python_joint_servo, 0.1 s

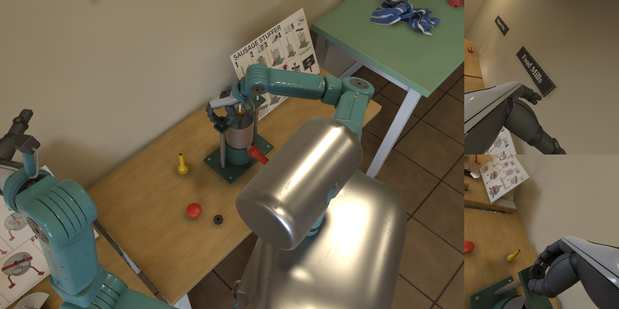R joints -13 70 19 122 63 -65 17, 405 -412 1043, 0 -1 -100, 99 14 0, 26, tips 15 25 124, 24 66 126, 6 66 125. L joints 90 3 -8 102 17 -106 104, 541 132 1561, 64 -76 -11, -75 -65 14, 96, tips 15 12 123, 21 -106 124, 4 -106 125. Torso joints 396. Base. Camera 44 336 2048, 23 -52 -82, -92 -40 0
right.servo_j([-0.235, 1.214, 0.329, 2.125, 1.096, -1.138, 0.301])
right.gripper.move(0.026)
right.move_thumb(0.015, 0.025, 0.124)
right.move_index(0.024, 0.066, 0.126)
right.move_middle(0.006, 0.066, 0.125)
left.servo_j([1.577, 0.059, -0.147, 1.782, 0.303, -1.844, 1.808])
left.gripper.move(0.096)
left.move_thumb(0.015, 0.012, 0.123)
left.move_index(0.021, -0.106, 0.124)
left.move_middle(0.004, -0.106, 0.125)
torso.move(0.396)
base.move(0.000, 0.000, 0.000)

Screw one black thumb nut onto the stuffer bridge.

right.servo_j([-0.235, 1.208, 0.315, 2.119, 1.085, -1.125, 0.298])
right.gripper.move(0.011)
right.move_thumb(0.017, 0.033, 0.122)
right.move_index(0.023, 0.059, 0.124)
right.move_middle(0.006, 0.065, 0.124)
left.servo_j([1.577, 0.059, -0.148, 1.780, 0.302, -1.842, 1.808])
